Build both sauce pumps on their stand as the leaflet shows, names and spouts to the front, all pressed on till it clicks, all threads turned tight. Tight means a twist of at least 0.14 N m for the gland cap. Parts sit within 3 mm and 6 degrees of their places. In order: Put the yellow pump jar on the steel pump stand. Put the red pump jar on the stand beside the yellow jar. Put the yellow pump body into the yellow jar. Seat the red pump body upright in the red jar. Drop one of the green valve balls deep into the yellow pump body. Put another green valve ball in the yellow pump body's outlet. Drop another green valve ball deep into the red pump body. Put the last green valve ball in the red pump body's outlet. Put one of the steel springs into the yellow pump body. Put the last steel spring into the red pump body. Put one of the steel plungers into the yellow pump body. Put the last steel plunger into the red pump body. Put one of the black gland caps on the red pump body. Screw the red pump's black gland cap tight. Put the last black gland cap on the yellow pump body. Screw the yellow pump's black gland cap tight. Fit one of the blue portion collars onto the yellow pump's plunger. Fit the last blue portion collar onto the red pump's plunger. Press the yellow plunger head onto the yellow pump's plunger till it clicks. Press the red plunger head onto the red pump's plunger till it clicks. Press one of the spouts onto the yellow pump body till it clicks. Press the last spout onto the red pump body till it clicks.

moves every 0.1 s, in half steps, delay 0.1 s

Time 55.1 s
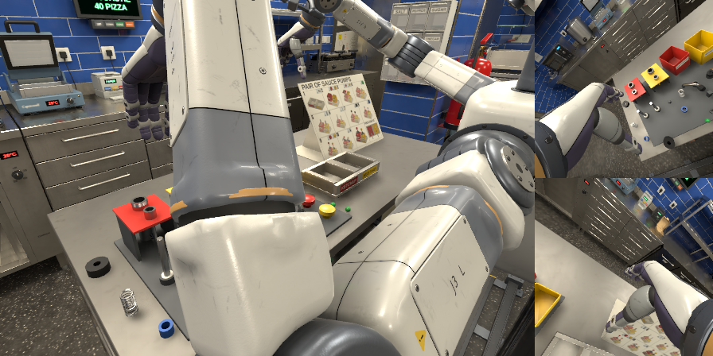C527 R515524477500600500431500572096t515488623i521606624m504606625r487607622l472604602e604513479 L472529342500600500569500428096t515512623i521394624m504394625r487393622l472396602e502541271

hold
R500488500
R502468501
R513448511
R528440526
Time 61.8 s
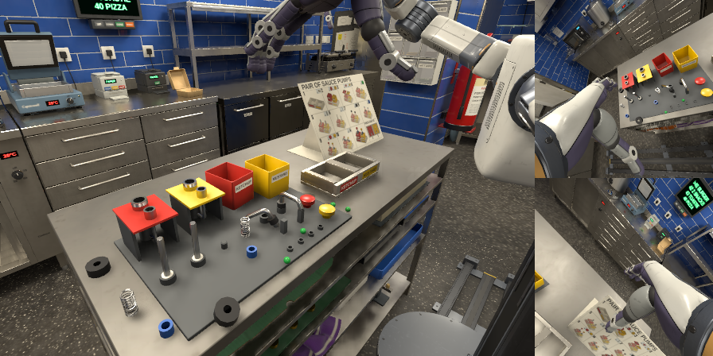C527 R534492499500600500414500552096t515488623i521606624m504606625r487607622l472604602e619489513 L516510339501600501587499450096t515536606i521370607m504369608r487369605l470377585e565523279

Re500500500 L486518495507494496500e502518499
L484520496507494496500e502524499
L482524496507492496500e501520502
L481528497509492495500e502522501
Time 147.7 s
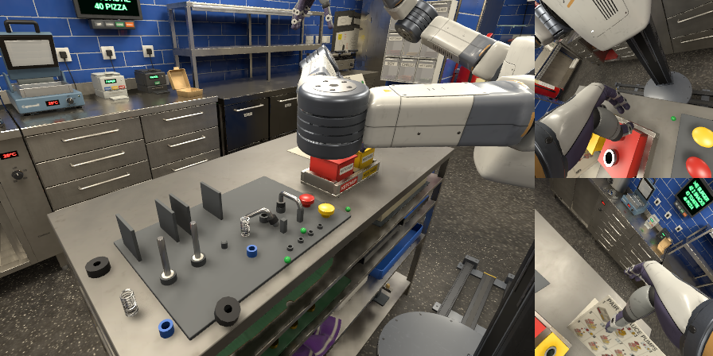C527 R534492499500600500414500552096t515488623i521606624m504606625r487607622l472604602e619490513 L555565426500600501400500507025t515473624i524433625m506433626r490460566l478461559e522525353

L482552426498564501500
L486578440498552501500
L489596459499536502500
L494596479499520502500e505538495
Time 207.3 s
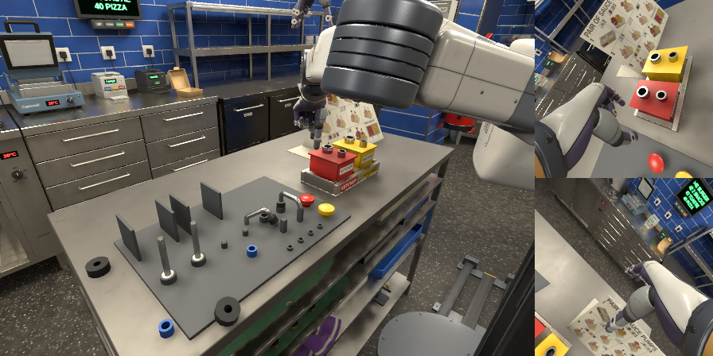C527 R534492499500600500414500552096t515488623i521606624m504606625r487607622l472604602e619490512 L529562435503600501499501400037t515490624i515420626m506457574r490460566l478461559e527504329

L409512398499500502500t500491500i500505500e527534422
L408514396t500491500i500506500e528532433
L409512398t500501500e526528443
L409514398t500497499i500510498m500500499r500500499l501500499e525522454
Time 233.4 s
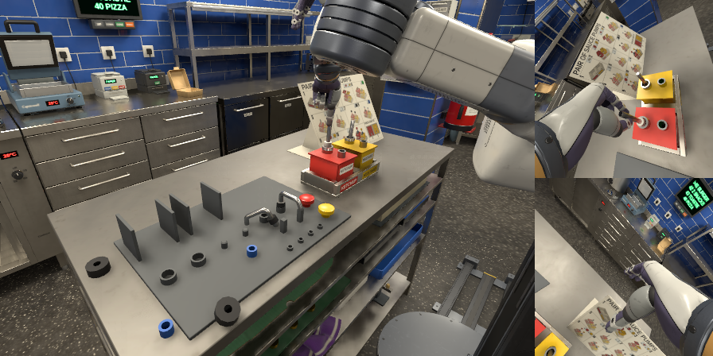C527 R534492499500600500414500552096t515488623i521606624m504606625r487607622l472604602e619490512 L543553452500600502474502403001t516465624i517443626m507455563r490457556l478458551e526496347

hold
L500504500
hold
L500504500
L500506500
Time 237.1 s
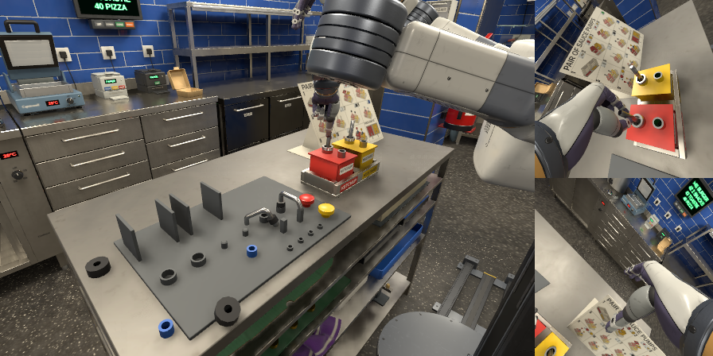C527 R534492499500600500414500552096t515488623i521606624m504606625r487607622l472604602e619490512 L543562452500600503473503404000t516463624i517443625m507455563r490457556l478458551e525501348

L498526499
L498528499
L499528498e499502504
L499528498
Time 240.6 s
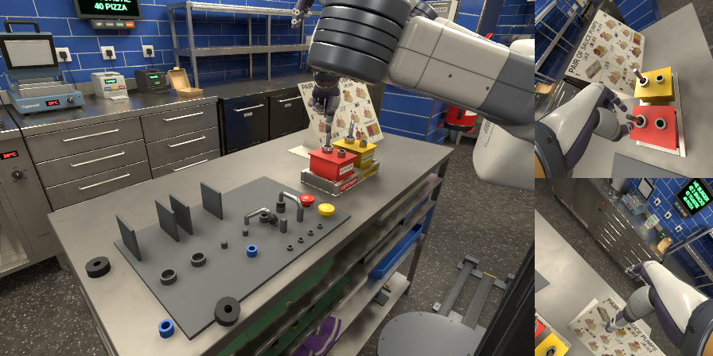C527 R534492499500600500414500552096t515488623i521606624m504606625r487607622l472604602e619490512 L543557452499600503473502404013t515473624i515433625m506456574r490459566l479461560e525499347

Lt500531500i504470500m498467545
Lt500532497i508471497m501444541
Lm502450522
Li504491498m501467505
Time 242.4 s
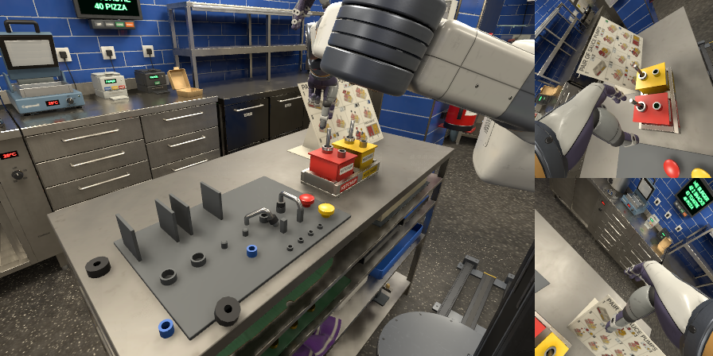C527 R534492499500600500414500552096t515488623i521606624m504606625r487607622l472604602e619490512 L536550437496600505470503405074t515496625i523408626m506406625r490459566l479461560e527500334

L446542382504506507500t500494500i500509500m500511500e535548389
L446542384504508507500i500508500m500505500e544542393
L448542383504508507500i500504500m500503500
L446542384504506507500t500498500i500499500l500500499
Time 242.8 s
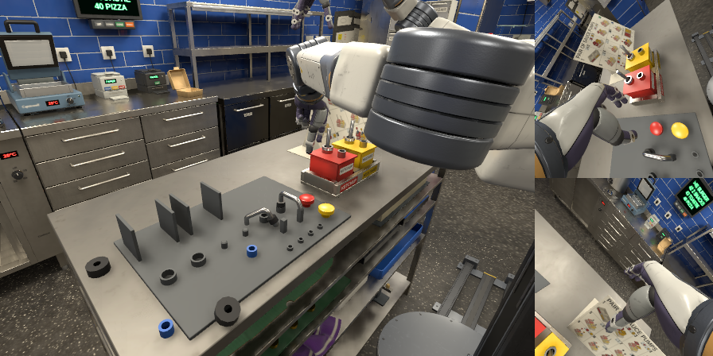C527 R534492499500600500414500552096t515488623i521606624m504606625r487607622l472604602e619490512 L525558414492599508465505406058t515489625i523417626m506417625r490459566l479461560e533510311

L446542382504506507500t501490499i500503499m500506499r500500498l500499498
L444542383504508507500t500496500i500502500m500503500r500500499l500500499
L446540384502508506500t500502500i500501500m500499500r500501500l500500501
L446540384502508508500r500500501
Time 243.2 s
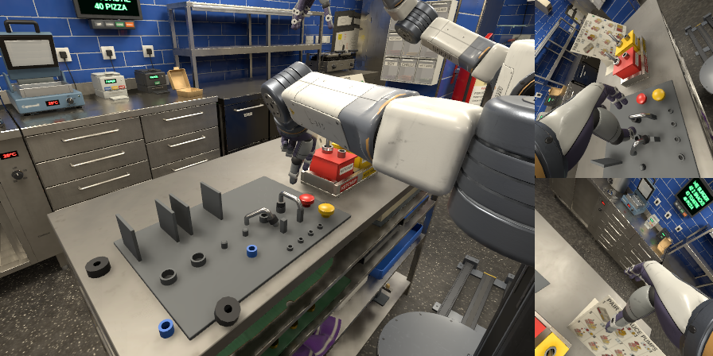C527 R534492499500600500414500552096t515488623i521606624m504606625r487607622l472604602e619490512 L514567390488599512460507408049t515484624i523419625m506421625r490459565l478461559e545519294

L446542384504506507500
L444544383504506507500
L444542383504508507500
L444542384502508508500
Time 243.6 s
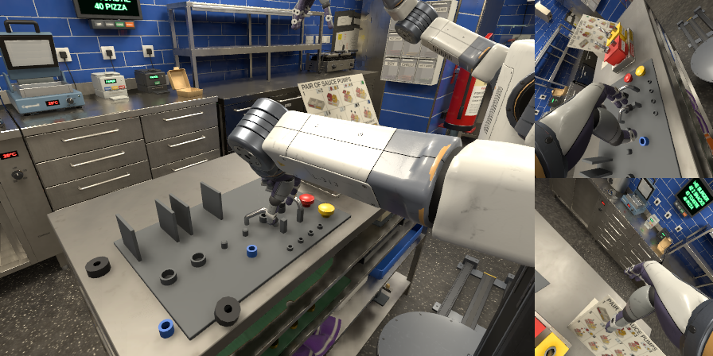C527 R534492499500600500414500552096t515488623i521606624m504606625r487607622l472604602e619490512 L503575367484597516456507410055t515488625i523418626m506418625r490460566l478461560e555523285

L446542384502508508500
L446542384502506508500
L450538389504506507500
L453536401503506505500
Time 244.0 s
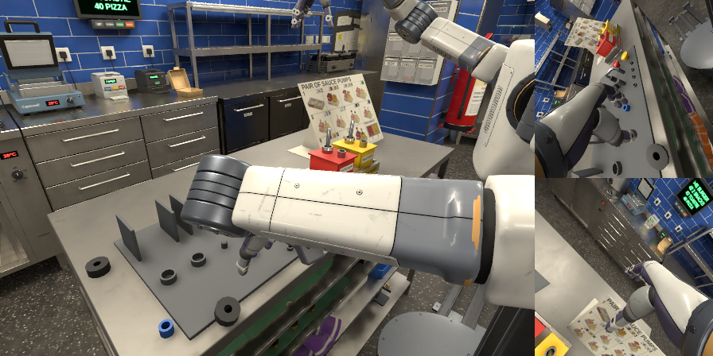C527 R534492499500600500414500552096t515488623i521606624m504606625r487607622l472604602e619490512 L492583344480596519452507413055t515488625i523418626m506418625r490460566l478461560e559524282

L463528423501506504500
L473520447501504504500
L486510473
hold
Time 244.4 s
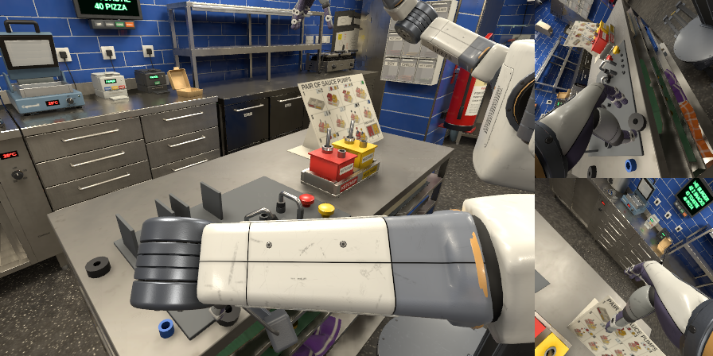C527 R534492499500600500414500552096t515488623i521606624m504606625r487607622l472604602e619490512 L485588329478595522448508415055t515488625i523418626m506418625r490460566l478461560e556525284

L500500500498500501500
hold
L500500500
hold
hold
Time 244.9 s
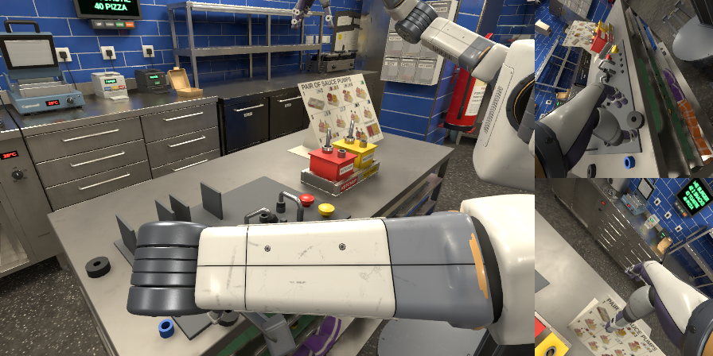C527 R534492499500600500414500552096t515488623i521606624m504606625r487607622l472604602e619490512 L485588329478595521448507415055t515488625i523418626m506418625r490460566l478461560e556525284

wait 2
L495518505
L490538511502500499500
L487548514
L489544511
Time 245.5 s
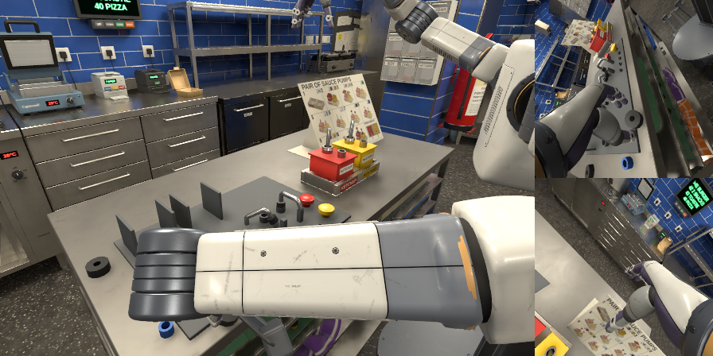C527 R534492499500600500414500552096t515488623i521606624m504606625r487607622l472604602e619490512 L484592330478595522448507415055t515488625i523418626m506418625r490460566l478461560e554525285

L493528506
hold
hold
Lt500494500i500506500m500506500
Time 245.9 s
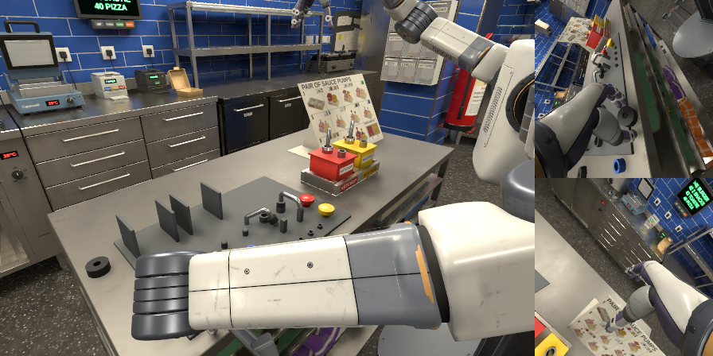C527 R534492499500600500414500552096t515488623i521606624m504606625r487607622l472604602e619490512 L483598331478595522448508415055t515488625i523418626m506418625r490460566l478461560e551526288

Lt500487500i500512500m500512500
Li500512500m500512500
Lt500489500i500506500m500510500
Lt500499499m500500499
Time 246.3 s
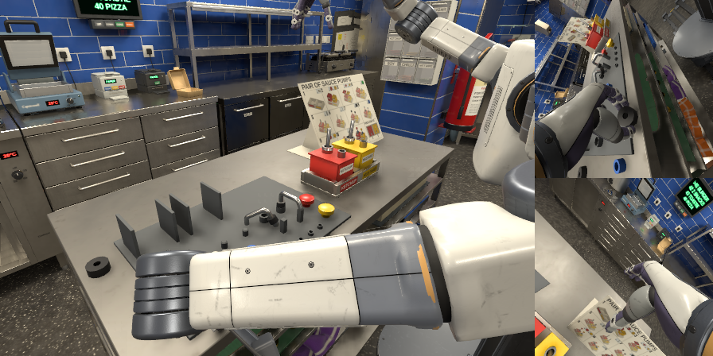C527 R534492499500600500414500552096t515488623i521606624m504606625r487607622l472604602e619490512 L483598331478595522448508415037t515479625i524427626m506428625r490460566l478461560e552526288

Lt501492498i500505499m500502499r500500499l501500499
Lt501485496i499508498m500506497r500500497l501500497
Lt502481495i499510497m500508497
Lr500500497l501500497
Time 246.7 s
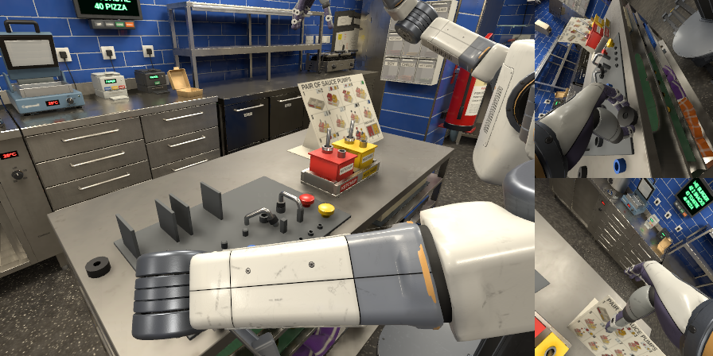C527 R534492499500600500414500552096t515488623i521606624m504606625r487607622l472604602e619490512 L483598331478595522448508415035t515479624i524428626m506429625r490460565l479461559e552526288

Lt502481496i499512498m500509498r500500497l501500497
hold
Lr500500497l500500498
Li498511497r499500497l500500498
hold
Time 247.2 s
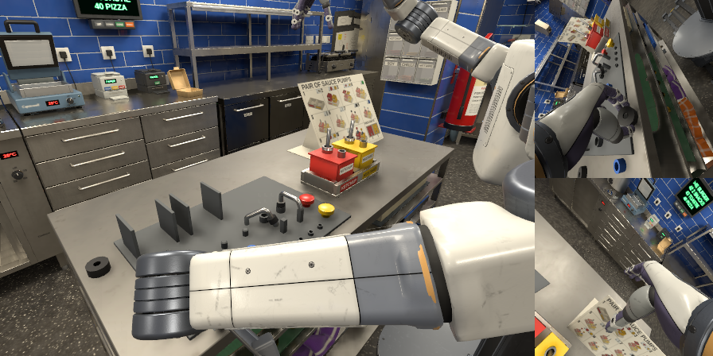C527 R534492499500600500414500552096t515488623i521606624m504606625r487607622l472604602e619490512 L483598331478595522448508415034t515478624i524429626m506430625r491460561l479461555e552526288

L501486502r500499497l500499498
L503462503499498498500
L508442514501490498500
L519436534501480498500
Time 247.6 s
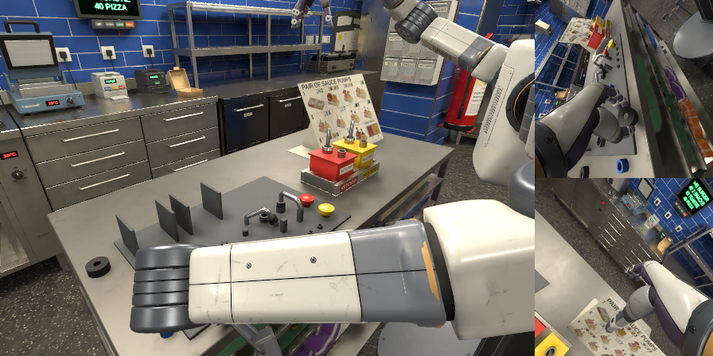C527 R534492499500600500414500552096t515488623i521606624m504606625r487607622l472604602e619490512 L483595332478595522449508415034t515479624i524429625m506430625r490459557l479460552e552526287

L533442562503466495500t502480495r499499499l500499499
L545452590504450491500
L552462602503440489500
L555466605504438491500r500498499l500499500
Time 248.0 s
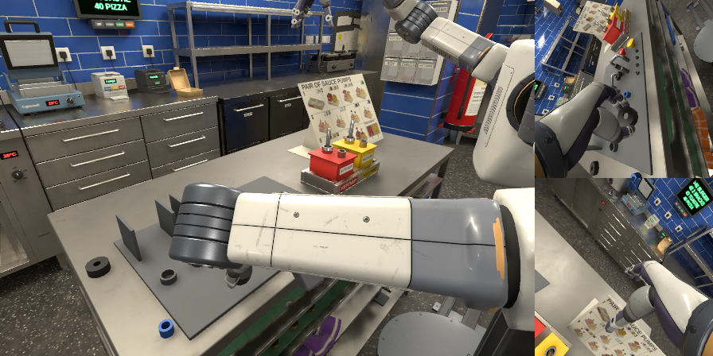C527 R534492499500600500414500552096t515488623i521606624m504606625r487607622l472604602e619490512 L489583343477596518469510405034t515479624i524429625m506430625r490458556l478459551e561524281

L553466604504440491500
L548470595506446490500
L544472588506450492500
L543474582506454492500
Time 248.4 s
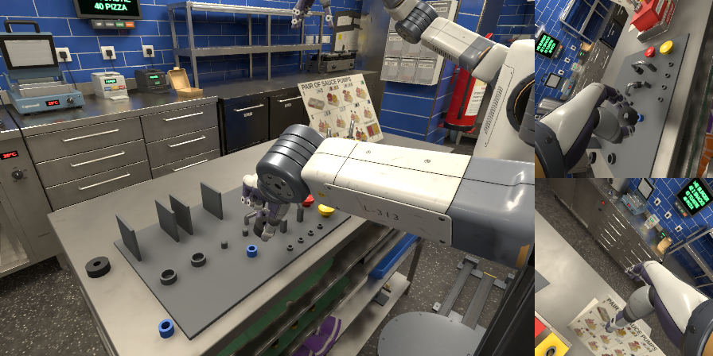C527 R534492499500600500414500552096t515488623i521606624m504606625r487607622l472604602e619490512 L499577363478597510510513401034t515478624i524429625m506430625r490457556l478458551e567523277

L541474582504454493500
L540474580504454491500
L541472582504452491500
L542470588504446493500
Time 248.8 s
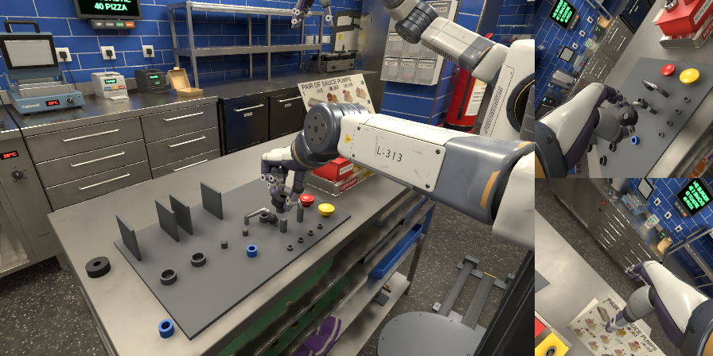C527 R534492499500600500414500552096t515488623i521606624m504606625r487607622l472604602e619490512 L508571379480598506541514410034t515478624i524429625m506430625r490457556l478458551e562523280

Re500500500 L545468598504442493500e395496588
L549464607506436490500e375486629
L553462612504434491500e368478666
L558462617505432488500e380472702
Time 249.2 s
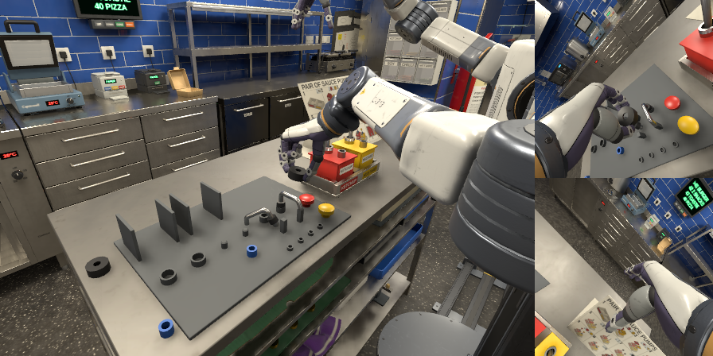C527 R534492499500600500414500552096t515488623i521606624m504606625r487607622l472604602e619490512 L517565398484599502573513433034t515478624i524429625m506430625r490457556l478458551e542523297

L559460621505430488500e403466727
L559462619503430487500e441440731
L561464618503430487500e482406720
L557464613503434489500e516390692
